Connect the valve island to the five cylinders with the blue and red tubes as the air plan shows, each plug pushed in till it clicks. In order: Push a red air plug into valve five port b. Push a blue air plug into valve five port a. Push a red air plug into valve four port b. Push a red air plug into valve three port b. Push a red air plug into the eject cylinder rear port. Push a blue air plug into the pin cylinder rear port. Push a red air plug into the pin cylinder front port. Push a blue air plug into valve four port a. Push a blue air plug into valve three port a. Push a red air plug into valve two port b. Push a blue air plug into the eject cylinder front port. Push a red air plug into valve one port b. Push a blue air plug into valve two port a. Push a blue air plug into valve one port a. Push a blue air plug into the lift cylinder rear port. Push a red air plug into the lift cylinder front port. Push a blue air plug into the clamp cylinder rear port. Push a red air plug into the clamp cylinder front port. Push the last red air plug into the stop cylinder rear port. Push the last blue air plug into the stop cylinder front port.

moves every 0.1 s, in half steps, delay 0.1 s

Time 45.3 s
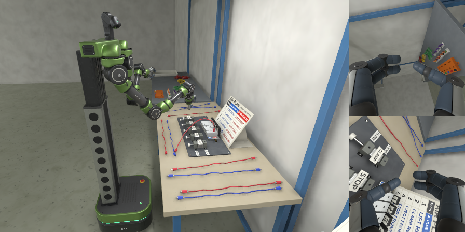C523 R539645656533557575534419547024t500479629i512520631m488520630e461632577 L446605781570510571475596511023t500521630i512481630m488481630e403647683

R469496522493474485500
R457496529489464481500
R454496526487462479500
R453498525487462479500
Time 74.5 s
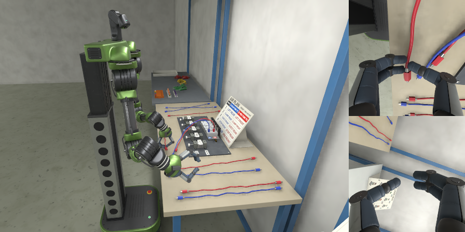C523 R528627422594517530503409542024t500479629i512520631m488520630e447646481 L484689549498600494599503514002t500510629i512492631m488490630e420651620

L500482500491494505500
L502464499485486510500
L506446495476480515500
L509438492472476516500
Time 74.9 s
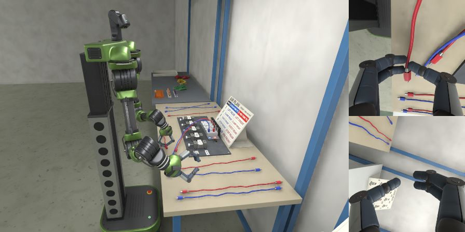C523 R528627422594517530503409542024t500479629i512520631m488520630e447646481 L485685549495599488598507519003t500510629i512492631m488490630e421651620

L514434488470474518500
L517436486470472518500
L518436484469472519500
L523436483469472519500
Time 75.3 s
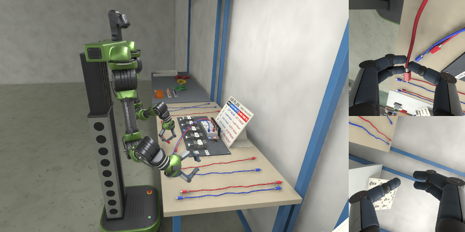C523 R528627422594517530503409542024t500479629i512520631m488520630e447646481 L487674546488594468592522532002t500510629i512492631m488490630e423651617

L524436485470474520500
L525436483470474520500
L527438485470474520500
L528438486469474519500
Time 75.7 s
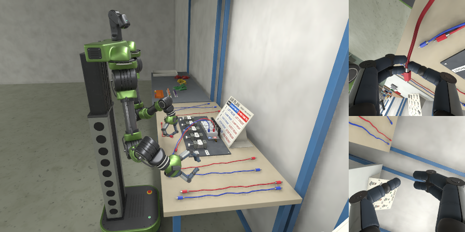C523 R528627422594517530503409542024t500479629i512520631m488520630e447646481 L492662542484584449582541540002t500510629i512492631m488490630e428651613

L529440488469474519500
L530440492469474519500
L530442498469474519500
L531444502469474519500
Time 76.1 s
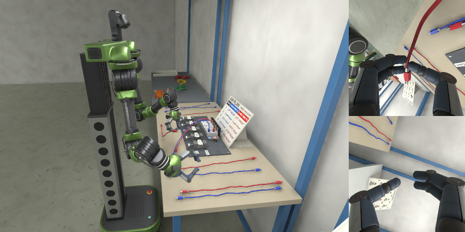C523 R528627422594517530503409542024t500479629i512520631m488520630e447646481 L498651539484571431569558543002t500510629i512492631m488490630e434650610

L529446506469474519500
L526450509469476519500
L516464510479482513500
hold
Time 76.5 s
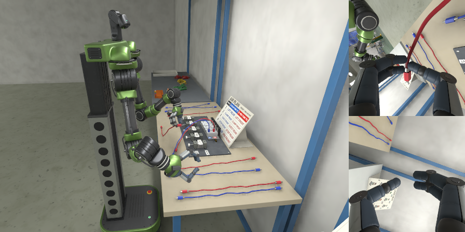C523 R528627422594517530503409542024t500479629i512520631m488520630e447646481 L503641540489554417555573541002t500510629i512492631m488490630e438650610

L500494503496498501500
hold
hold
L510496518491490508500
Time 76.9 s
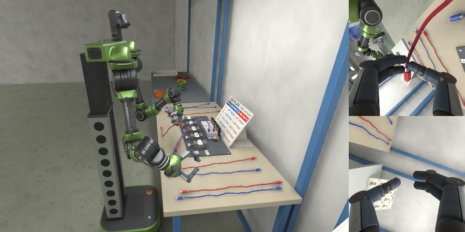C523 R528627422594517530503409542024t500479629i512520631m488520630e447646481 L504640540490552415553575539002t500510629i512492631m488490630e438650611

L522492534482480516500
L528496547477472522500
L530504550476472524500
L530512550475472527500
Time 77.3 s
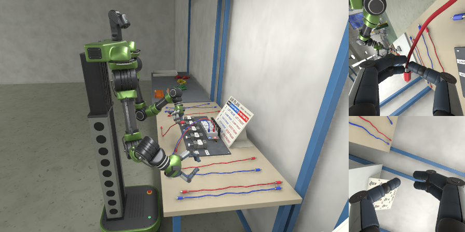C523 R528627422594517530503409542024t500479629i512520631m488520630e447646481 L508639545496542409540584537002t500510629i512492631m488490630e436650613

L532516549475472527500
L533516548475472527500
L535516549477472528500
L539512551477474528500
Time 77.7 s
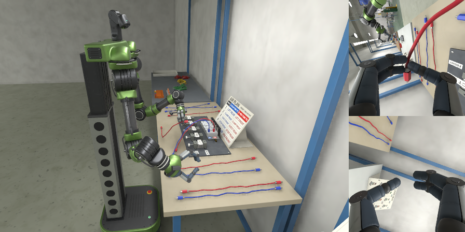C523 R528627422594517530503409542024t500479629i512520631m488520630e447646481 L514642554506528404520594528002t500510629i512492631m488490630e433651616

L542510551477474528500
L543508553477474528500
L546506553477474528500
L548504556475476529500
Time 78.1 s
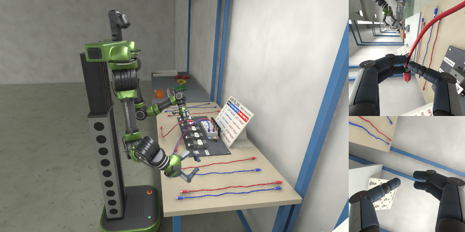C523 R528627422594517530503409542024t500479629i512520631m488520630e447646481 L522644563518516403499599516002t500510629i512492631m488490630e433651618

L550502558475476529500
L551500559475476529500
L554496559475476529500
L554494559474478531500
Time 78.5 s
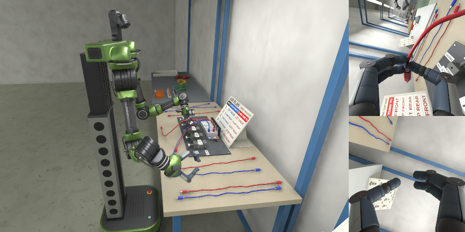C523 R528627422594517530503409542024t500479629i512520631m488520630e447646481 L532644573531505405479598499002t500510629i512492631m488490630e436650620

L555494561474478531500
L556496562474480531500
L559496563474480531500
L559496563474480531500
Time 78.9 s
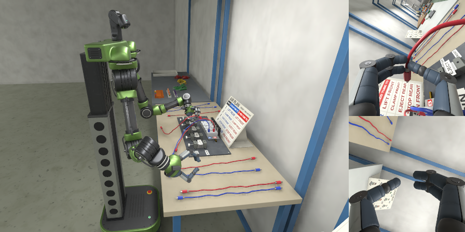C523 R528627422594517530503409542024t500479629i512520631m488520630e447646481 L543643584543497410462590479002t500510629i512492631m488490630e442649622

L558496561474482531500
L559500560474482531500
L561502558473482533500
L562508557473482533500
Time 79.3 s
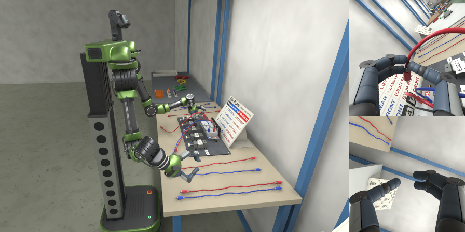C523 R528627422594517530503409542024t500479629i512520631m488520630e447646481 L555643595554492416449577461002t500510629i512492631m488490630e450647626

L561512556473482533500
L559522550475482532500
L556532544475482532500
L550544536476482534500
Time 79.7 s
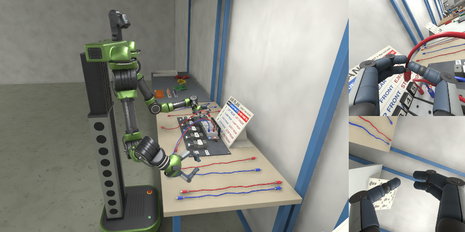C523 R528627422594517530503409542024t500479629i512520631m488520630e447646481 L566646604564491424440557444002t500510629i512492631m488490630e458643630

L543552529478482535500
L534558518478482535500
L528558511480482535500
L517552504482484531500
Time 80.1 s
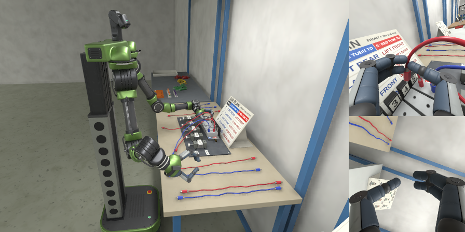C523 R528627422594517530503409542024t500479629i512520631m488520630e447646481 L574655609573496432437534430002t500510629i512492631m488490630e463641632

L510540502485486526500
L504530502490490519500
L501520502493494514500
L500512500497496508500
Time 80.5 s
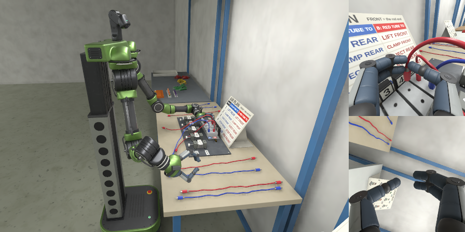C523 R528627422594517530503409542024t500479629i512520631m488520630e447646481 L577663609578502438439519423002t500510629i512492631m488490630e463641632

hold
hold
hold
hold
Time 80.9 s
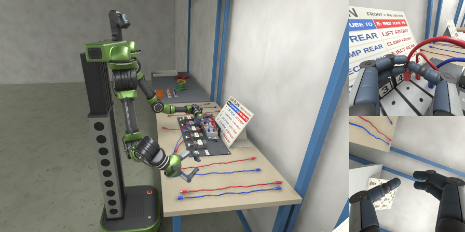C523 R528627422594517530503409542024t500479629i512520631m488520630e447646481 L577664609579504439439516422002t500510629i512492631m488490630e463641632

L498514504495500507500
L500526506490500513500
L500526506492500512500
L498516504
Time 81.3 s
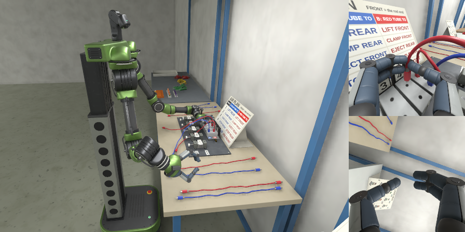C523 R528627422594517530503409542024t500479629i512520631m488520630e447646481 L577667610579506439438510422002t500510629i512492631m488490630e464640632

L498510501
L498510501
L498512501
L498514501
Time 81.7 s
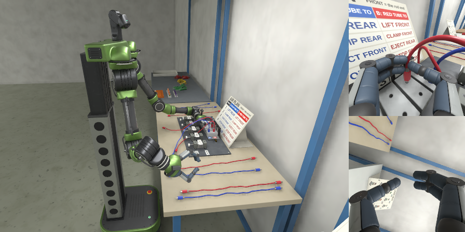C523 R528627422594517530503409542024t500479629i512520631m488520630e447646481 L577670610579506438438509422002t500510629i512492631m488490630e465640633

hold
hold
Lt500496498
Lt500495498i500504498m500503499
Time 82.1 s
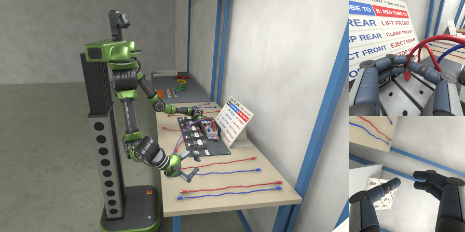C523 R528627422594517530503409542024t500479629i512520631m488520630e447646481 L577671610579506438438509422002t500510629i512492631m488489630e466639633

Lt500495497m500504498
Lt500494497i500505498
L497502500501500502500t500493496i500505497
L500508500504500505500i500506497m500505498
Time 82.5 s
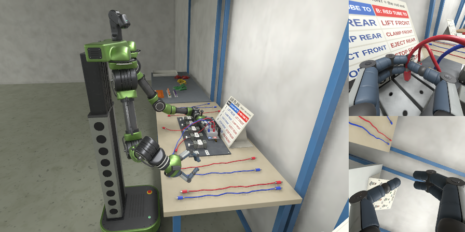C523 R528627422594517530503409542024t500479629i512520631m488520630e447646481 L577671610579506439438509422002t500510629i512492631m488489630e466639633

L500516500505500506500
L500520500m500505497
L499524498
L497524500
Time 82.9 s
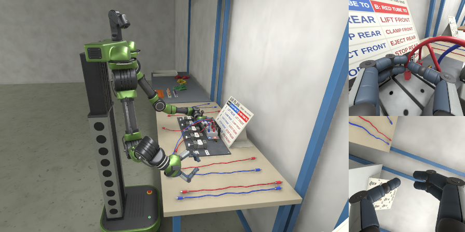C523 R527627422594517530503409542024t500479629i512520631m488520630e447646481 L578673610578509439438510422001t500509629i512492631m488489630e467639633

L497526500
hold
L497514500
L496504501
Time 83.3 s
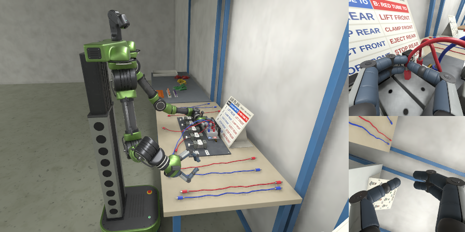C523 R527627422594517530503409542024t500479629i512520631m488520630e447646481 L578674610578509439438510422001t500509629i512493631m488489630e468638633

L496496501
L496490501
L496486501
hold
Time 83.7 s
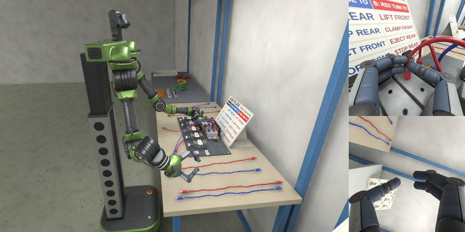C523 R528627422594517530503409542024t500479629i512520631m488520630e447646481 L578674610578510439438509422001t500509629i512493631m488489630e467639633

Lm500505498
Lm500506497
hold
Lt500493496
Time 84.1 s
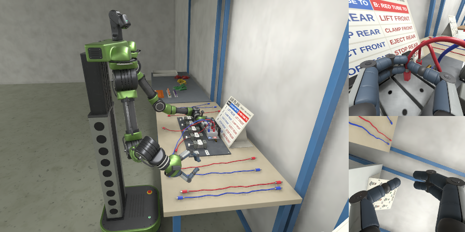C523 R528627422594517530503409542024t500479629i512520631m488520630e447646481 L577673610578510439438509422001t500509629i512493631m488489630e466639633

L497494503m500505497
L495496504t500498498i500501498m500502498
L492498507t500505500i500494500m500497500
L491498508t500508501i500491500m500493501
L485498510t500508500i500491500
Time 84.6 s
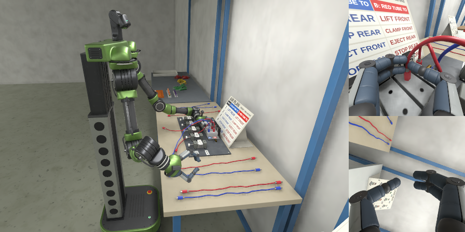C523 R528627422594517530503409542024t500479629i512520631m488520630e447646481 L577673610578510439438509422003t500511629i512491630m488490629e466639633

L478498514t500506500i500495500
L470494526501498504500t500507500i500495500m500495500
L462484554500490513500
L455472573503482521500t500502500
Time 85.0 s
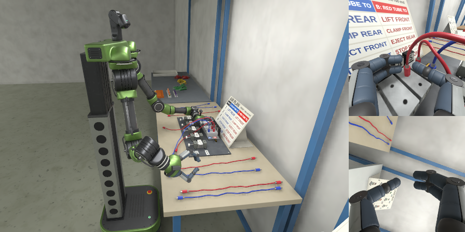C523 R528627422594517530503409542024t500479629i512520631m488520630e447646481 L574672613579511439438509422020t500520629i512483630m488483631e463641633

L455454573504476529500
L462436548503472531500t500499500
L475420498501472531500t500499500
L483414449499474530500
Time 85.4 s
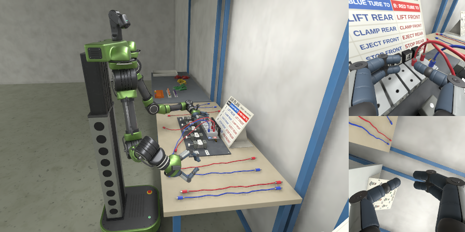C523 R527627422594517530503409542024t500479629i512520631m488520630e447646481 L567665625583525450448501414024t500522629i512480631m488480631e451646632

L484418411499476530500
L478428392499478530500
L469442384498480528500
L462454382498480528500
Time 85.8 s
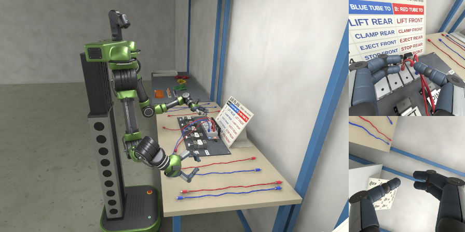C523 R528627422594517530503409542024t500479629i512520631m488520630e447646481 L564652612583542464463493407024t500521629i512480631m488480631e443649625

L456466382498482528500
L454474379498484531500
L451484379498486531500
L451490379499486533500
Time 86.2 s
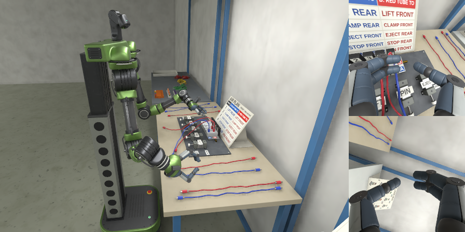C523 R528627422594517530503409542024t500479629i512520631m488520630e447646481 L557645591578556473476487404024t500521629i512480631m488480631e438650619

L449498380499488533500
L449504380500488534500
L449512383500488534500
L448522384502488536500
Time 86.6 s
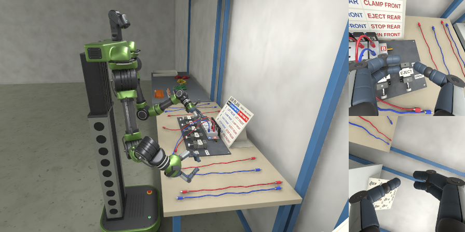C523 R528627422594517530503409542024t500479629i512520631m488520630e447646481 L548645569567571479487484402024t500521629i512480631m488480631e439650614

L447532387502488536500
L444538390503490537500
L444544392503490537500
L443546394504490539500
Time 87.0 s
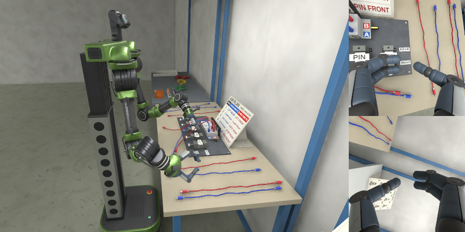C523 R528627422594517530503409542024t500479629i512520631m488520630e447646481 L539651548551585486499484401024t500521629i512480631m488480631e443648608

L442550396506490537500
L441552398506490537500
L438554400507490536500
L438554403507490536500
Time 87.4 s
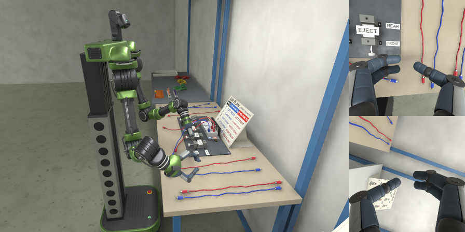C523 R528627422594517530503409542024t500479629i512520631m488520630e447646481 L528660529530595492509489401024t500521629i512480631m488480631e448645599

L438558406507490536500
L440562412507490536500
L443562422506490532500
L451556434505492527500
